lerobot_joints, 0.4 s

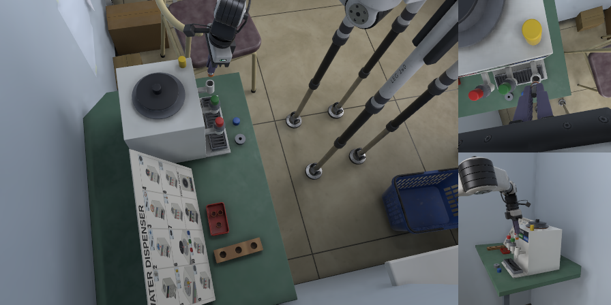R joints 63 105 -85 121 -86 81 -115, 696 -11 257, 20 -2 -98, -10 -100 1, 9. Torso joints 674. Base. Camera 861 561 1121, -15 -32 -94, -95 30 5
{"j1.pos": 62.7, "j2.pos": 104.8, "j3.pos": -85.5, "j4.pos": 120.6, "j5.pos": -85.8, "j6.pos": 81.4, "j7.pos": -115.4, "grip.pos": 8, "t1.pos": 674.2, "forward.pos": 0.0, "left.pos": 0.0, "turn_left.pos": 0.0}

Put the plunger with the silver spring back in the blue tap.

{"j1.pos": 61.8, "j2.pos": 101.8, "j3.pos": -91.3, "j4.pos": 121.8, "j5.pos": -91.7, "j6.pos": 78.1, "j7.pos": -113.5, "grip.pos": 5, "t1.pos": 674.2, "forward.pos": 0.1, "left.pos": 0.0, "turn_left.pos": 0.0}
